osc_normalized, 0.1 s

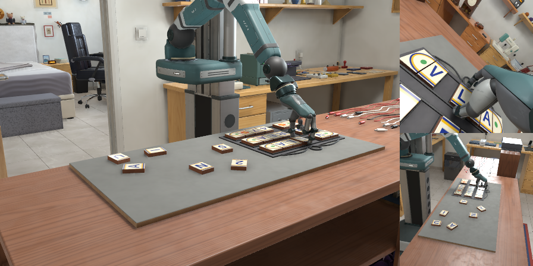R 66 665 33, 0 0 -100, 3 100 0, 35, tips 15 12 124, 15 78 125, 7 45 64. Base. Camera 1032 1435 384, -57 -77 -27, -80 60 -1

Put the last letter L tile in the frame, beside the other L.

[0.000, 0.000, 0.000, 0.000, 0.000, 0.000, 0.59, 0.000, 0.000, 0.000, 0.000, 0.000, 0.000, 0.000, 0.000, 0.000, 0.000, 0.000, 0.000]
